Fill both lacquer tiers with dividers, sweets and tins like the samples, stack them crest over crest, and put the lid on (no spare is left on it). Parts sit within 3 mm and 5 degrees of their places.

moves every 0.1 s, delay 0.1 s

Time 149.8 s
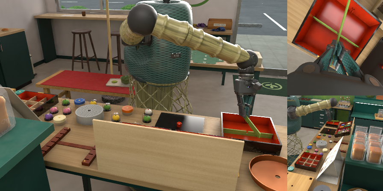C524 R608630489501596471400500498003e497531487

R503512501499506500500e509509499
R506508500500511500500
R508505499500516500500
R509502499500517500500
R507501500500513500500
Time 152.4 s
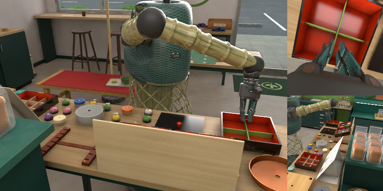C524 R610633489493596472403500525018e505534488

R460483502502500499500e457488498
R448493503503500499500e447491498
R441498503503500500540e441495499
R438500504502500500540e438498501
R436501504502500500540e435500504
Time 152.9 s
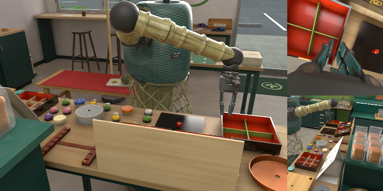C524 R581627491494597475403501525041e474528487

R435501504503500500521e434500508
R436502504503500501500e434504510
R436502504503500501500e433506514
R436502504503499500500e432506520
R436501504e431508524
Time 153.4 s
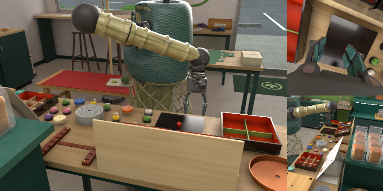C524 R550628492495598479403501524062e445529492

R436501504502500500500e431512528
R437501503503500500500e431514533
R436502504503500501500e432518538
R436501504502500501500e433521543
R438501505502500500500e435524548
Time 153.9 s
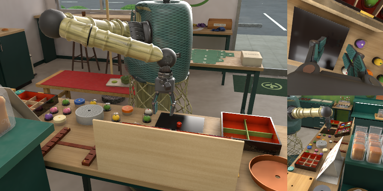C524 R516628495497598483403501523062e407536509

R441501507502500500500e440527551
R443501509502500501500e444532553
R444501510502500501500
R445501511502500501500
R447501513502500501500
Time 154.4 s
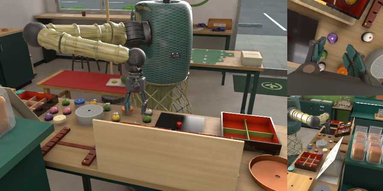C524 R485629499498599486403501523062e375552537

R449501515502500501500
R450502516503500501500
R448501516e477545566
R446501517502500500500e482542571
R445501518502500500500
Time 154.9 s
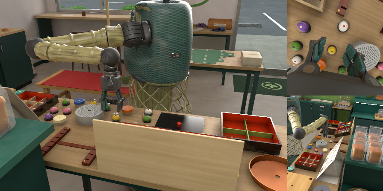C524 R457629507499599490403501522062e357577572

R444501517502500501500
R442501517502500501500
R440501519503500501500
R439501520503500501500
R438501519503500501500
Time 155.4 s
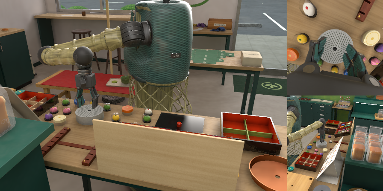C524 R426630517500600494402501522062e354597610

R438501519e510518552
R438501519502499501500e511515547
R439501519503499501500e509509542
R442502518503500501500e507499535
R450505516502500501500e503482531
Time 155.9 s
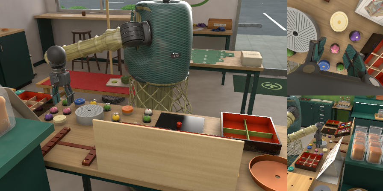C524 R394631528500600498402501521062e359605638

R460508513502500501500e499469526
R474508508e497469518
R486506504e498478509
R493503502e498483505
R497501501500500500500e498485502
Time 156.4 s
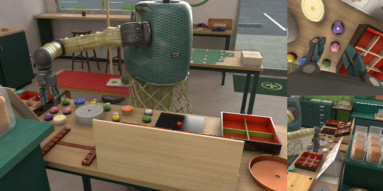C524 R379635532500600500402500521062e359594650

Re498486500
Re498487500
hold
hold
hold
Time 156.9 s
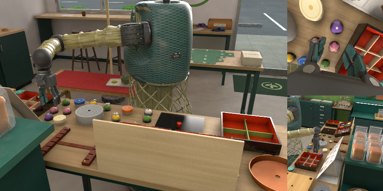C524 R378635532500600500402500521062e358588651

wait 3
R502499500
hold
hold
R500500500
R500504500
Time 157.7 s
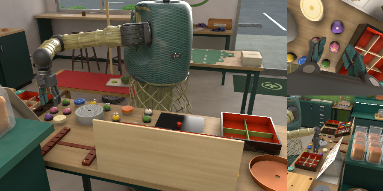C524 R378635532500600500402500521062e358588651

R500508499
R500512499
R500515498
R500513499
R500507499500500500477
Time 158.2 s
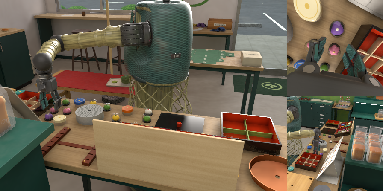C524 R378641531500600500402500521062e358588650

R500503500
hold
hold
R501498500500500500495
R501493500
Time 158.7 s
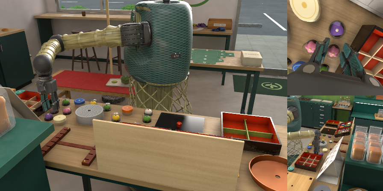C524 R378642531500600500402500521041e358588650

R500486500
R499476503500503501500e501501501
R496469506500507501500
R491469513500514500500e503493511
R485473521501521500500e504479522
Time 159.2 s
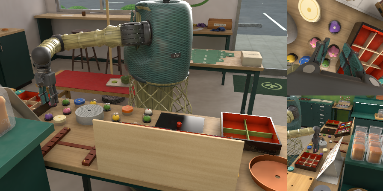C524 R377631533500600500404500528041e358588651

R478479530501528500500e509482533
R473485536500533500500
R473492536500534500500
R475498533500532500500
R481505525501526501500e512492527
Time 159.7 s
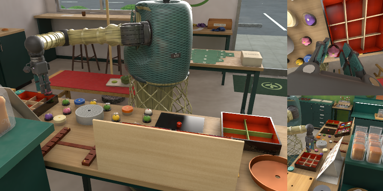C524 R364623550501600500433501574041e364582668

R488511518501518501500e508481519
R494511509500510501500e504483509
R498508503500504500500e502494506
R500504501500501500500e501502502
Re500501499
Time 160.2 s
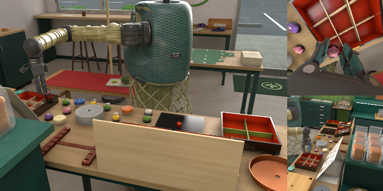C524 R359628557500600500453500588041e368577676

R501500500
hold
hold
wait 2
R500504501
R500510501
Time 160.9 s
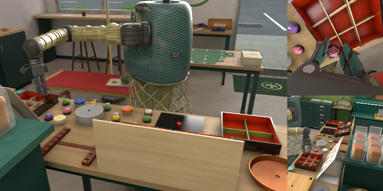C524 R359628557500600500453500588041e368577676

R501517501
R501521501e501506500
R501522501e502509502
R501518501
R501512500
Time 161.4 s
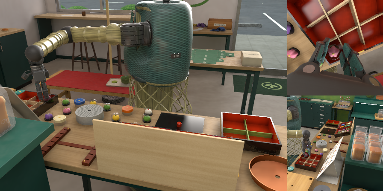C524 R359637557500600500453500588041e369579677

R501507500
hold
R500501501500500500510
R500501500500500500507
hold
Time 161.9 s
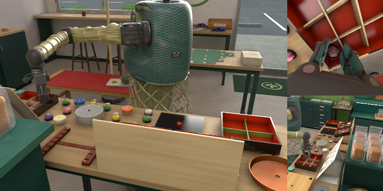C524 R359641557500600500453500588042e369580677

R501499500
R501498501
R501492500
R502486499
R509478498e499497499
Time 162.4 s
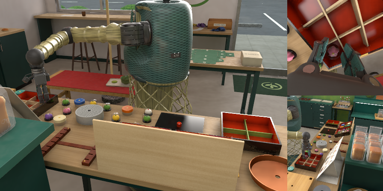C524 R359640557500600500453500588048e369580677

R517472496e498497498
R529474492e495495493
R539479489e493495489
R549483486e490498483
R554484485e488498477
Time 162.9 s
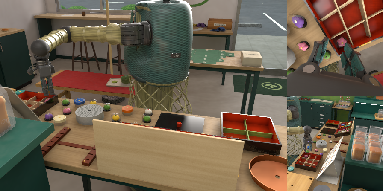C524 R370628554500600500453500588048e367578674

R552487486
R544488488
R531492492
R519495495
R509498498
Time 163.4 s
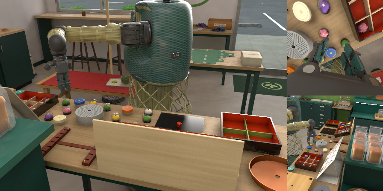C524 R394621547499600500453500588048e361575662

hold
hold
hold
B500500502
B500500509
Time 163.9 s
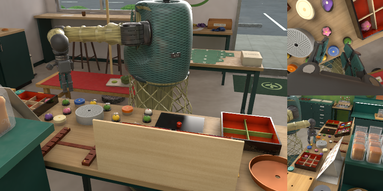C524 R397621547500600500453500588048e361575661

B500500520
R502500499 B500500531
B500500540
B500500549
R501499500 B500500557
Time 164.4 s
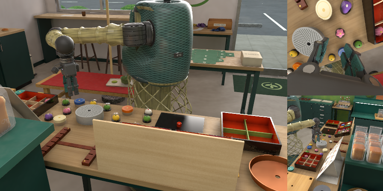C524 R408621534500600500444500583048e360575646

B500500564
R501500499 B500500570
B500500575
B500500578
R501499500 B500500581
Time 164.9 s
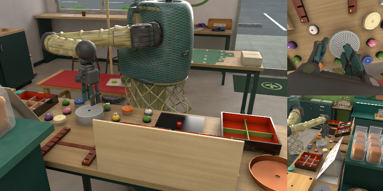C524 R440621507500600500425500566048e365575605

B500500582
B500500580
B500500578
B500500575
B500500570
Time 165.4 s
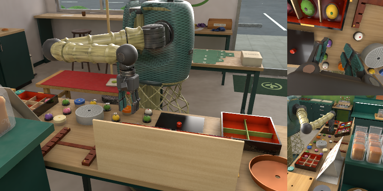C524 R485621487500600500409500541048e384575559

B500500563
B500500556
R499499502 B500500547
B500500538
B500500529
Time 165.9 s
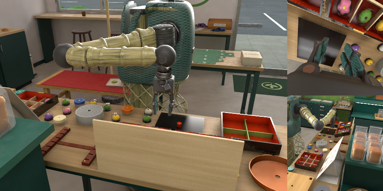C524 R520621482500600500402500521048e408575529

R499500500 B500500519
R499500500 B501500508
B508500502
R499499501 B521500500
B536500500
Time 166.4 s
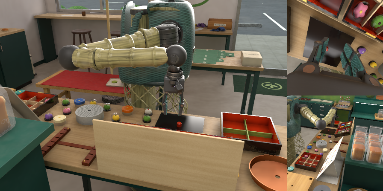C524 R529621481500600500401500516048e416575522

B548500500
B554500500
B553500500
B547500500
B535500501
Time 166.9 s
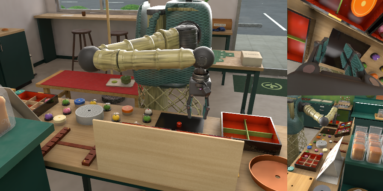C524 R555621473500600500401500516048e439575514

B519500501
B506500499
B501500494
B500500488
B500500481
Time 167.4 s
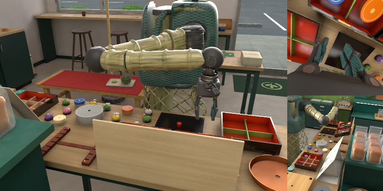C524 R559621471500600500401500517048e448575512

B499500475
B499500469
R498500501 B500500463
B500500457
B500500453
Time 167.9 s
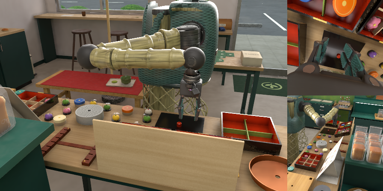C524 R541621472500600500404500528048e436575524

B500500448
B500500442
B500500438
R500499501 B500500434
B500500430
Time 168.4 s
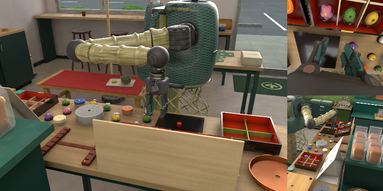C524 R507621480500600500412500547048e416575552

B500500426
R500499501 B500500423
B500500420
B500500418
B500500417
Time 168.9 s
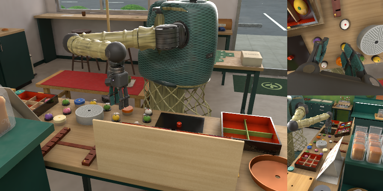C524 R465621502500600500429500570048e399575595

B500500416
B500500414
B500500413
R500500501 B500500414
B500500415
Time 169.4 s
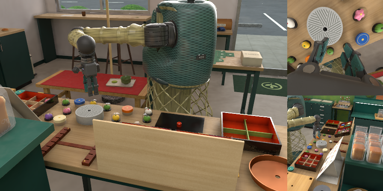C524 R428621539500600500455500589048e394575649

B500500415
R501499500 B500500416
B500500418
B500500421
B500500423
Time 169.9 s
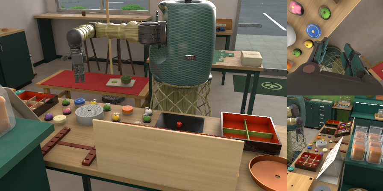C524 R405621585500600500484500599048e407575700

B500500426
B500500430
B500500434
B500500438
R501499499 B500500442
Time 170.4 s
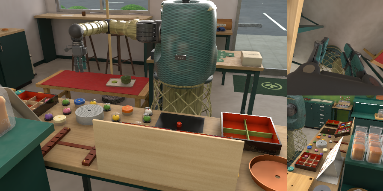C524 R397621628500600500511500599048e430575739

B500500447
R500500499 B500500452
B500500457
B500500463
R501499499 B500500469
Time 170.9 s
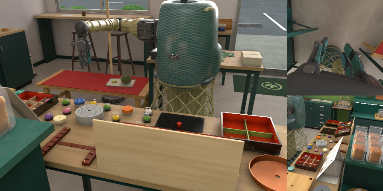C524 R398621658500600500529500596048e452575762

R501499498 B500500475
B500500481
R500500499 B500500488
R500500499 B500500494
hold
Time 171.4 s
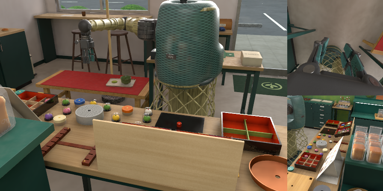C524 R400621669500600500536500593048e463575771

hold
R500500499
R500500495
R499501488500499500513
R497502476
R495504465500498500500
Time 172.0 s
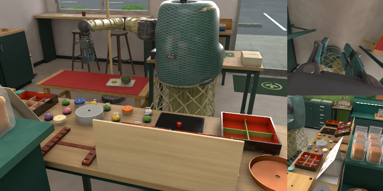C524 R400621667500600500536500593051e461575770

R494506454500498500500
R493506446500498500500
R492506441500497500500
R491507441
R491507440499497501500
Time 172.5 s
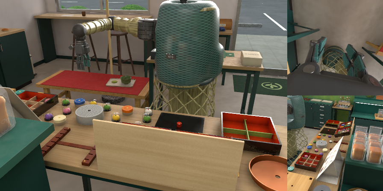C524 R396624642501600501532499595061e432572756

R492506440499497501500
R492506440499497500500
R492507440500498500500
R492507440500498501500
R492507440499497501500
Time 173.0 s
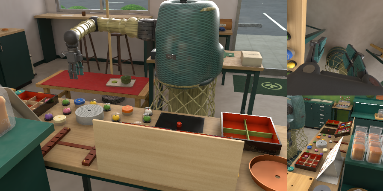C524 R392628610501600501527499596061e403569729

R491506440499497500500
R491506440499498500500
R491506440499498501500
R492506442499497501500
R493506448499497501500
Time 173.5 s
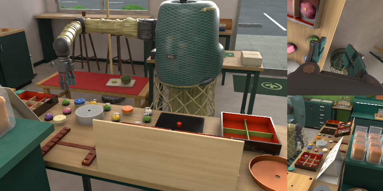C524 R387632577500600501523499597061e384567697

R494505456
R495502470499499501500
R497501483499499500500
R499500493
Re499504500
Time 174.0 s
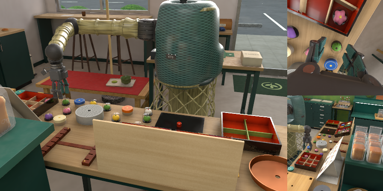C524 R384635557500600501519499598061e377565676

hold
hold
hold
R500499499
R500499500
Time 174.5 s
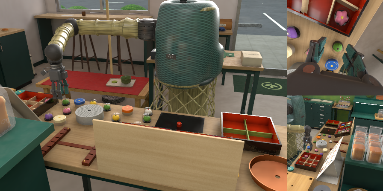C524 R384635557500600500519500598061e377566676

hold
hold
hold
R500499503
R499499506
R498502509
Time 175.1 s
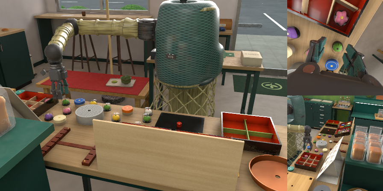C524 R384634557500600500519500598061e377566677

R498505509
R499511506
R500516502
R501515500
R501509500500500501477
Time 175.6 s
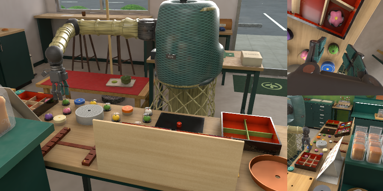C524 R383639561500600500519500598061e378567680

R500503500
R500500501
R501500500
R501499500
R501492499500500500496
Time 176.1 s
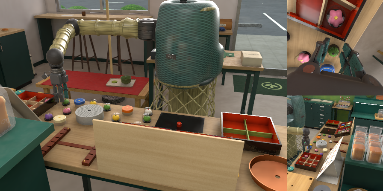C524 R382641561499600500519500598041e378567680

R500483499
R497472495500503500500
R492465489500508500500
R483468480501516500500
R474476470501523500500e494495472
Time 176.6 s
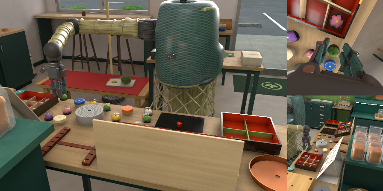C524 R381631559500600500525500597041e378565678

R466484460500528500500e493496462
R460489455500530501500e493498454
R460493454500531502500
R463499458499530502500
R471505466499525502500
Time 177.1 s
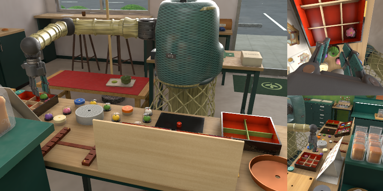C524 R362622538501600501569499573041e374562657

R479511475499519501500
R489513485499512501500
R496510495
R500506499500501501500
hold
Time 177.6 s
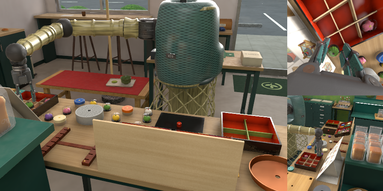C524 R352627527500600500587500549041e374562645

hold
R501500500
hold
hold
R500499501
Re500505502
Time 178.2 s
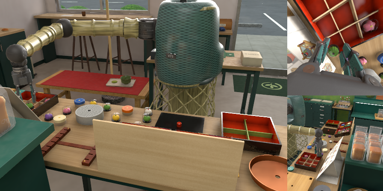C524 R352628527500600500587500549041e374562644

hold
R502500499
hold
R501499500
R499499503
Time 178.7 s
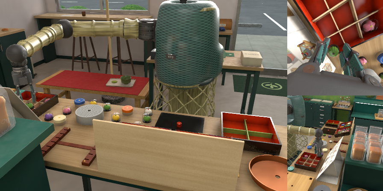C524 R352628527500600500587500549041e374564645

R497499507500501500500
R497499508
R498498507500501500500
R499498505
hold
